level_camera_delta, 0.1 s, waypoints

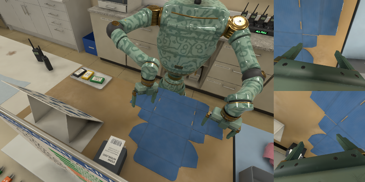R 58 589 485, -10 97 -23, 89 19 41, 110. L 408 608 343, 0 100 0, 83 1 -56, 110. Base. Camera 717, 3 72 70, 100 -4 0

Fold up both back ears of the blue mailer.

R475521538520573483500 L500500501500500501500 B500500500
